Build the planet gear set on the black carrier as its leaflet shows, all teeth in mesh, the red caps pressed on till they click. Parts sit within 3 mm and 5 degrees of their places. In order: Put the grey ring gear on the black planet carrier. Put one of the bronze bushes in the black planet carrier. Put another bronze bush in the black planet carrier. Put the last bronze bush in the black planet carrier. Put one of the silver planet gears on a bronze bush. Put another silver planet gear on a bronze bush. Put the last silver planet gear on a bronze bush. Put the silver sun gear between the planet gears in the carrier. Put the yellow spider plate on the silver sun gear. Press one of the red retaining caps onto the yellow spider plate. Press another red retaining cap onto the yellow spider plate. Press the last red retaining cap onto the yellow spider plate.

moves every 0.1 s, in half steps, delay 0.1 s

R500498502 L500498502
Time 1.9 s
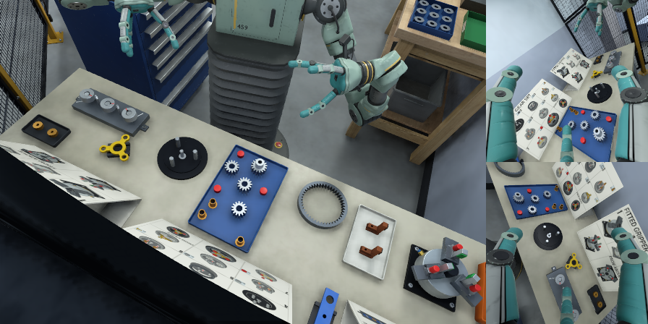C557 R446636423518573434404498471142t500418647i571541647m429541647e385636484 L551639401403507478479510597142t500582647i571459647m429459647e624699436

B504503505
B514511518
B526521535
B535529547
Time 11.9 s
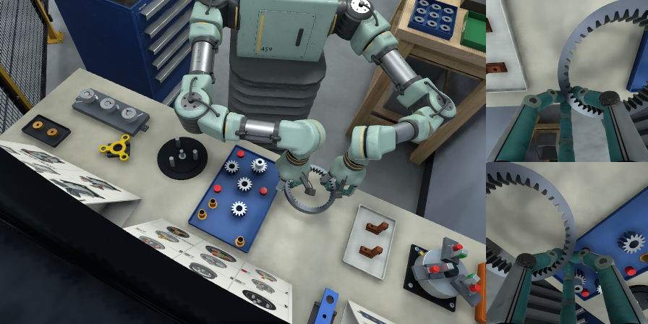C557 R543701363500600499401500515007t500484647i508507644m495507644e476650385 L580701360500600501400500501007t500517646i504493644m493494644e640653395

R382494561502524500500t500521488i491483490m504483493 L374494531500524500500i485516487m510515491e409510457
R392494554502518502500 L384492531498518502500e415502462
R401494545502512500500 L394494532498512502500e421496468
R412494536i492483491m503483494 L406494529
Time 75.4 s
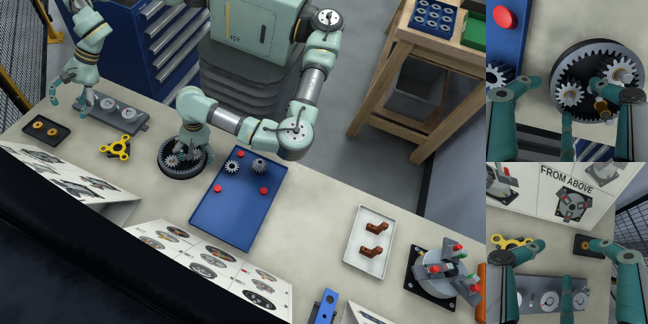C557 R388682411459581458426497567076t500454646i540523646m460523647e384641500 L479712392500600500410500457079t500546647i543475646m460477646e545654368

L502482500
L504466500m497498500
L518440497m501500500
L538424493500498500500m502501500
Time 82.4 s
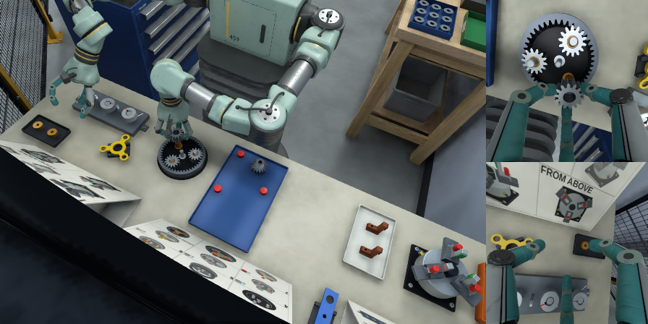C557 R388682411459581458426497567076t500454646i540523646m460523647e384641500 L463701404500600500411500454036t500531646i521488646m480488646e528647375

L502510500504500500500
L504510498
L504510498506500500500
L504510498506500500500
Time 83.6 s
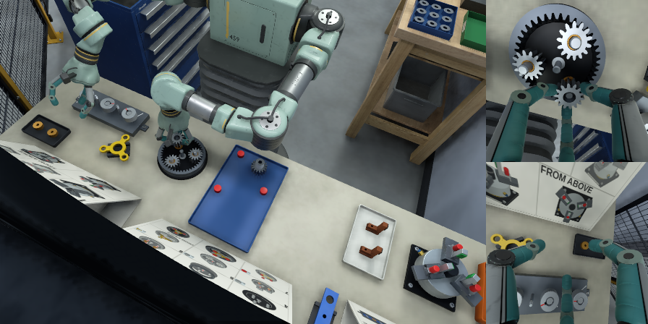C557 R388682411459581458426497567076t500454646i540523646m460523647e384641500 L463707403500600508411504454036t500531646i521488646m480488646e529652375

L502498506496500500500i476513487m522515487
L502500506492500501500
L502500504488500501500
L502502504488500501500
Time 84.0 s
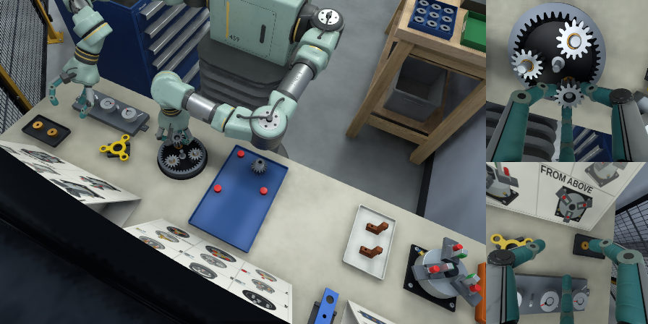C557 R388682411459581458426497567076t500454646i540523646m460523647e384641500 L463707403500600506411503454036t500530646i520488646m480488646e529652375

L502502504490500501500e492506505
L502504502494500500500
L504508502
L504510502
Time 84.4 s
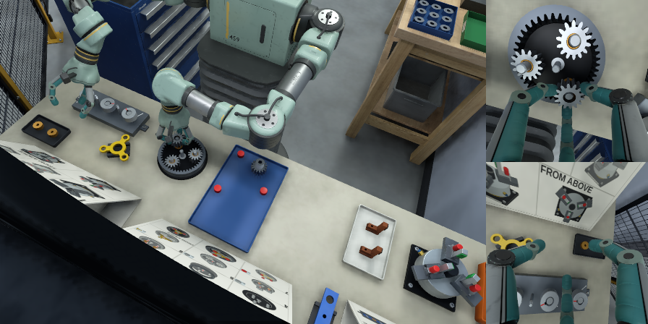C557 R388682411459581458426497567076t500454646i540523646m460523647e384641500 L463709404500600499411500454036t500530646i520487646m479488646e528653376

L504512502
L502512500
L502510500
hold
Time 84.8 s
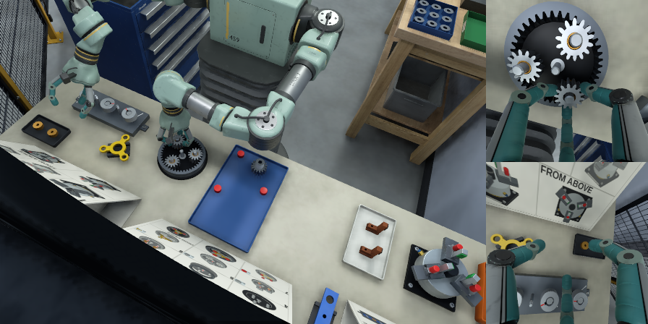C557 R388682411459581458426497567076t500454646i540523646m460523647e384641500 L463711404500600499411500454036t500530646i520487646m479488646e528655376

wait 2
Lt500487495i486509493m514509493
L504498502t500498499i497502499m503502499
Lt500501500i501499500m499500500
L502500502t500502500i502499500m498499500
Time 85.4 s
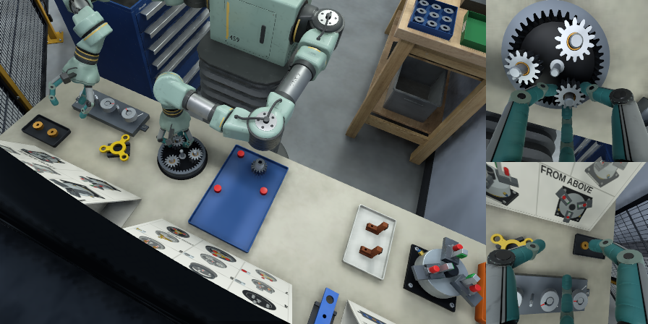C557 R388682411459581458426497567076t500454646i540523646m460523647e384641500 L463712404500600499411500454038t500532646i521487646m479488646e528655376

Lt500503500i502498500m497498500
Lt500505500i507496500m492495501
Lt500510500i512493500m486492501
Lt500506500i510494500m485492501
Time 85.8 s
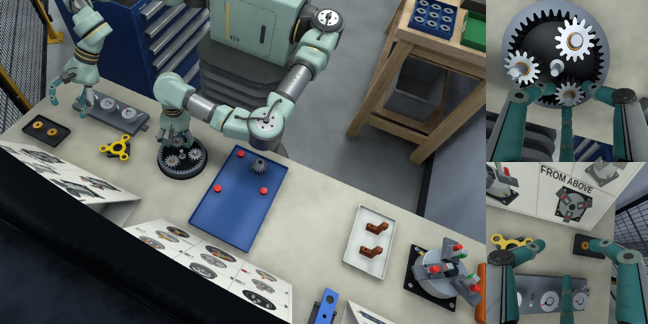C557 R388682411459581458426497567076t500454646i540523646m460523647e384641500 L463712404500600499411500454048t500537646i526484646m476485646e528655376

Lt500501500i506497500m486492500
Lm492496500
Lm500501500
L504494502m504502500
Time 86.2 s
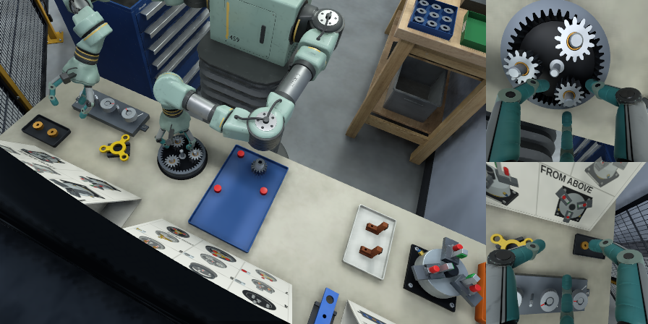C557 R388682411459581458426497567076t500454646i540523646m460523647e384641500 L463712404500600499411500454067t500540646i534480646m461478646e528655376

L504488502
L504474500m503501500
L508454499
L522430494
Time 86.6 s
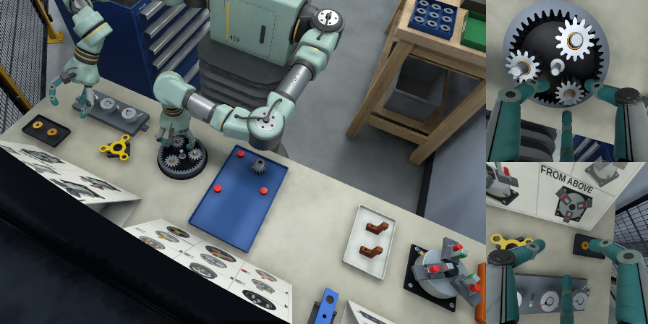C557 R388682411459581458426497567076t500454646i540523646m460523647e384641500 L463710404500600499411500454064t500540646i534480646m465480646e528653375

L547424491
L583442480
L612468472
L628486467
